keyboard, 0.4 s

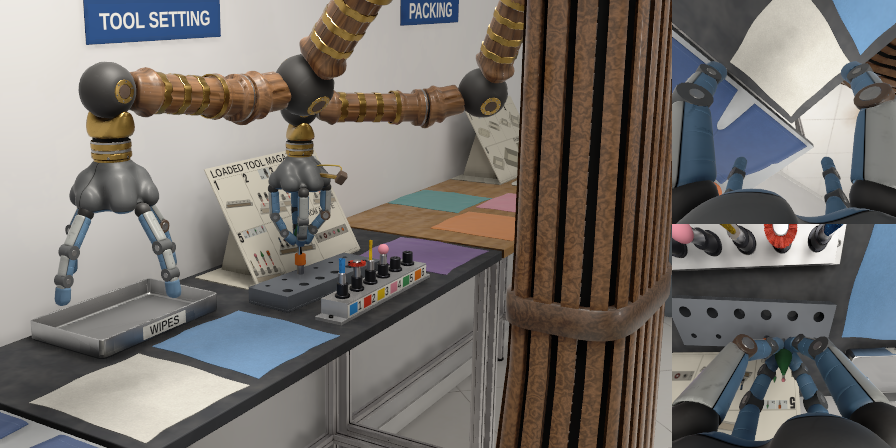R -80 512 1952, -1 100 0, -98 -1 -18, 9, tips 0 -14 179, 13 0 179, 0 15 179, -16 0 179. L -333 417 1358, 0 100 0, 55 0 84, 195, tips 0 110 179, 110 0 179, 0 -110 179, -110 0 179. Base. Camera 648, 0 24 97, 100 0 0

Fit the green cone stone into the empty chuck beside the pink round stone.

R> d41 f1 w2 x9
